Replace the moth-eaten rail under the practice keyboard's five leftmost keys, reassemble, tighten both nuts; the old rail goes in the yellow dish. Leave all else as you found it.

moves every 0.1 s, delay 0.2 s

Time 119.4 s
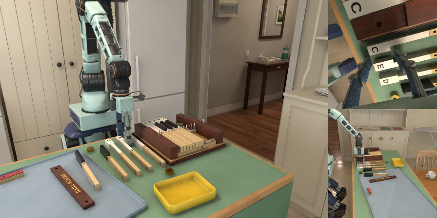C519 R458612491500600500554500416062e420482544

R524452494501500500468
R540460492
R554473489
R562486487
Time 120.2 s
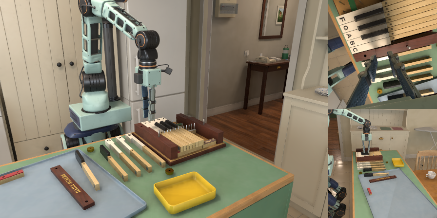C519 R492585484500600501554501416030e430486534

R567501486499499499500
R567502486
R564506487
R558513488
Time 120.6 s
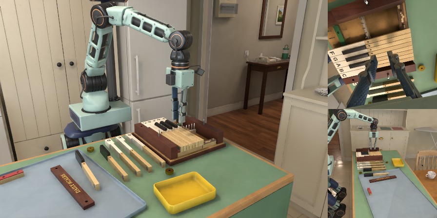C519 R521585479499600501554501416030e449500520

R543519491
R522523496
R507517498
R501508499
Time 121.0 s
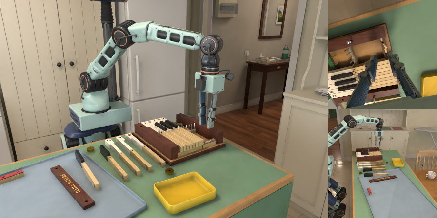C519 R541590475499600501554501416030e464514516

hold
hold
hold
R499508499
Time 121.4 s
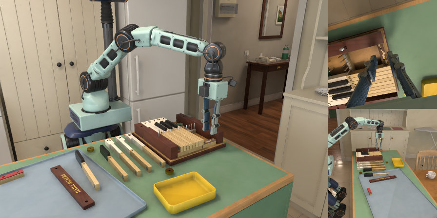C519 R543594474500600500554500416030e465516515

R497516498
R498522498
R499522500
R500520501
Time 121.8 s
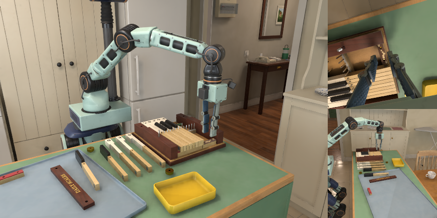C519 R542599474500600500554500416030e465516514

R500517500e500505495
R500510500e499504496
hold
hold
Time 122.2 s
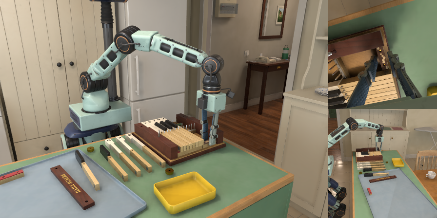C519 R542606474500600500554500416030e465518513

R500499500500501500470
hold
R500500500500500500500
hold
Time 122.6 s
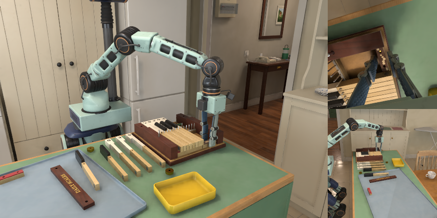C519 R542607474500600500554500416030e465518512

hold
hold
hold
hold
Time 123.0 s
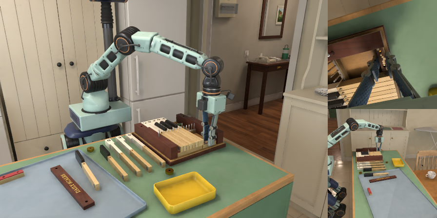C519 R542607474500600500554500416017e465518512

R500488500
R500476500
R500467500
R499467497
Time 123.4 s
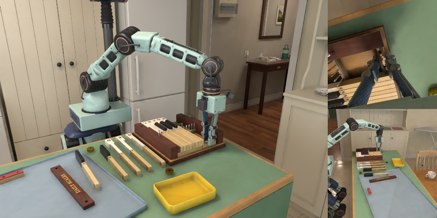C519 R542606474500600500554500416017e465518513

R494469484498500499500
R487473469496501497500
R480482453495502496500
R478492444495502496500
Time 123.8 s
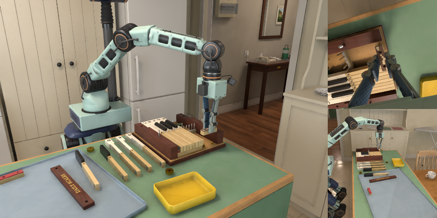C519 R541592471501600499554498416017e463515514

R476499440494502496500
R476501440494501496500
R476501441493501496500
R477504440493502496500
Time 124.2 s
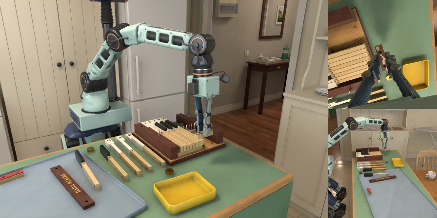C519 R532587449507599491551489415017e457515508

R476506442493502496500
R477511443494502496500
R480518451494501496500
R485524460494501496500
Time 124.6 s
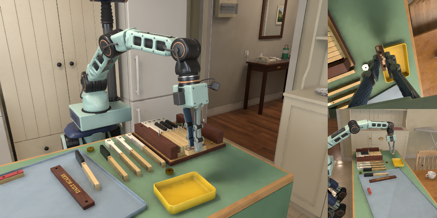C519 R519589420513597481548477415017e451523497

R491524477
R496520491498501499500
R500512499
R500504500499500500500
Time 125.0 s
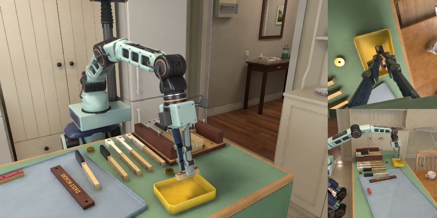C519 R514597406517595475546470416017e448528493

hold
hold
R500510501
R500519501
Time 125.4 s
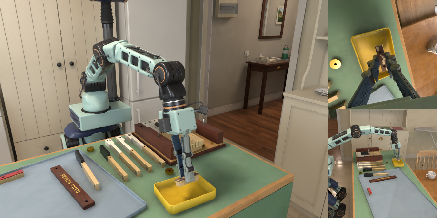C519 R514600406517595474546469417017e448527493

R500523500
R500519500
R500514500
R500509500
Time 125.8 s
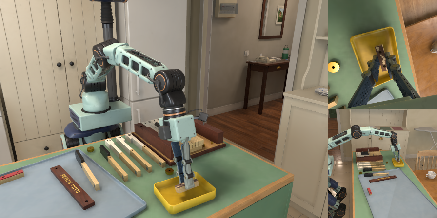C519 R514608406517595474546469416017e448529492

hold
hold
R500502500500500500511
hold
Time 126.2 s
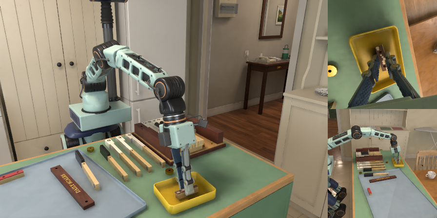C519 R514610406517595474546469417017e448529492

hold
hold
R500492501
R500476500
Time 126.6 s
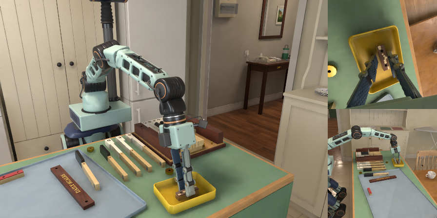C519 R514611406517595474546469417028e448529492

R488466501501500500500
R468469505502498501500
R447479507504497502500
R437487509504497502500
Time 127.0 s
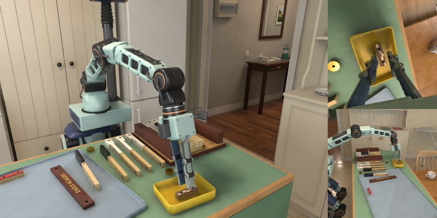C519 R512602406517595474546469416028e447526493

R431494510504497503504
R429498511505496503500
R429500511505496503500e459482508
R429500510505497503500e461485509
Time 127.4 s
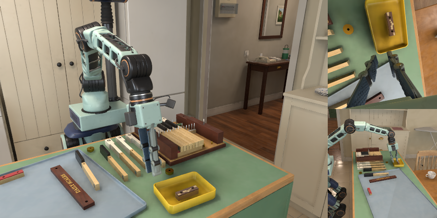C519 R487596409515597479550474417030e430512497

R430500510504497503500
R430501510504496504500
R430500510505496504500
R430500510505497503500
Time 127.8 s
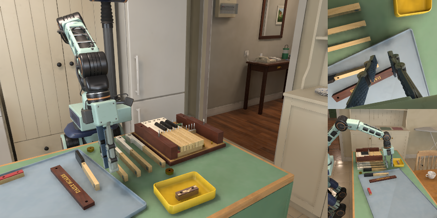C519 R456596414512598485555481419032e413504502

R429501510504497503500
R429501510504496504500
R430501510504496504500
R430503510504497504500
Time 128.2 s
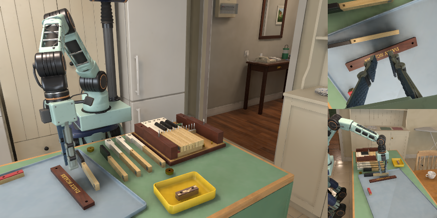C519 R425596418508599492560489421032e401501506

R433505509503497503500
R439509508503497503500
R453513507503498503500
R471518504502498503500
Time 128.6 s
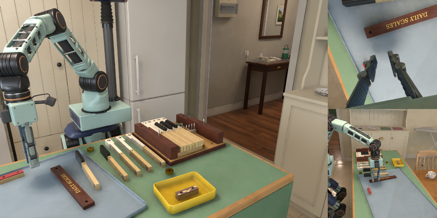C519 R392598423503600498565496424032e388502509

R488515501
R497507501
hold
hold
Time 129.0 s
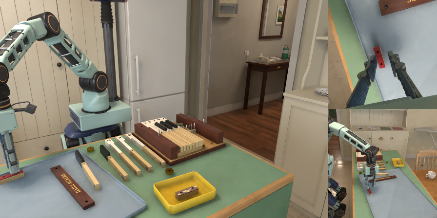C519 R381604425500600500567500426032e385505507

R501500499
R497504500
R492511501
R490516502
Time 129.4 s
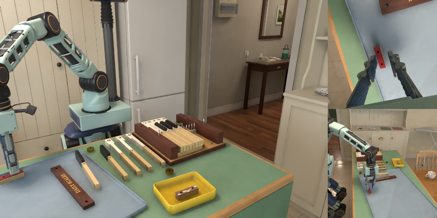C519 R381604425500600500567500426032e385504508

R495518501
R499514500
R500507500
R500501500
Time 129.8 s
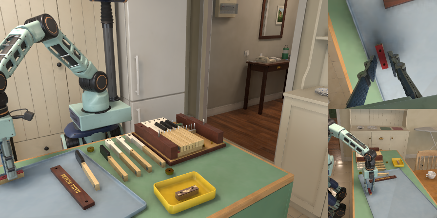C519 R378610425500600500567500426032e384506506

hold
R500500500500500500468
hold
hold
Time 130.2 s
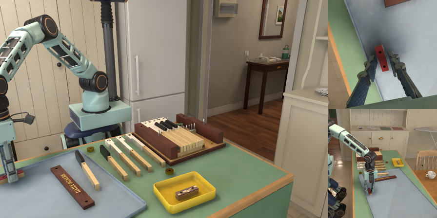C519 R378612425500600500567500426032e383507506

hold
hold
hold
hold
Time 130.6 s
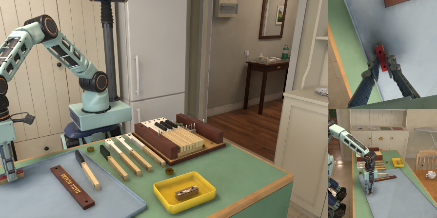C519 R378612425500600500567500426017e383507506

hold
R500485500
R502469500
R509456502
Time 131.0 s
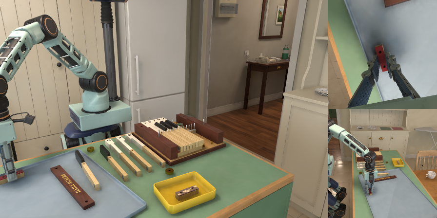C519 R378611425500600500567500426017e383507506

R518453505500501500500
R532457510
R545466514501502500500
R556477516
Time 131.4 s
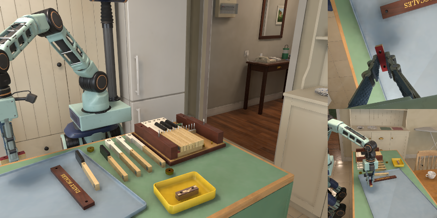C519 R383593427500600499566499425017e387501511

R560486518501502500500
R562492519
R564496520500502500500
R564500519
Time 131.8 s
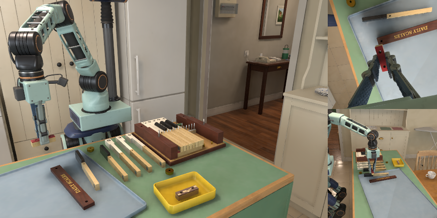C519 R408583434500600500564500424017e397493518

R563500519501502499500
R563500519e515498501
R564500519500501499500
R564500519500502500500
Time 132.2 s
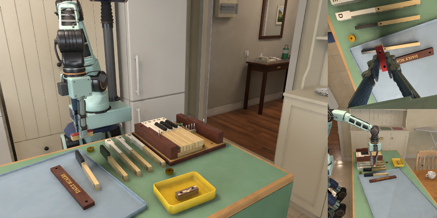C519 R435583442500600500562500422017e407490522

R563500518500502500500
R563500518
R563500519500501499500
R564500519500502499500
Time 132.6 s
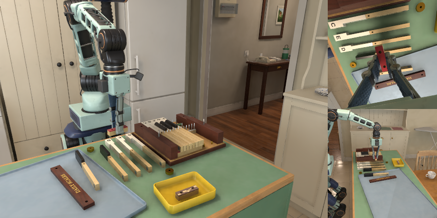C519 R467583451499600500561500420017e417491521

R564500519500502499500
R564500519500502500500
R564500519
R564500518500501499500
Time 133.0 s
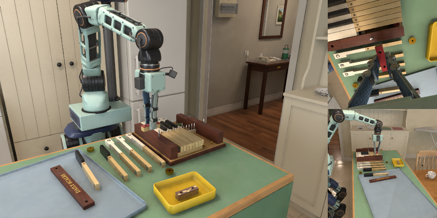C519 R491583459500600500558500419017e426494518

R564500518500502499500
R563502518
R563505519499502499500
R556513517
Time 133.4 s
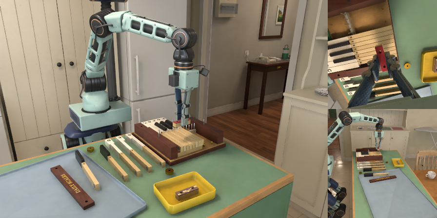C519 R519583467499600501556501417017e443502513

R544520513
R526523507500501499500
R511520502
R502512500
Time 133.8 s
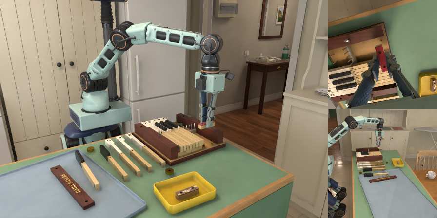C519 R541589474499600500555500416017e461514513

R500506500
hold
hold
R499500499
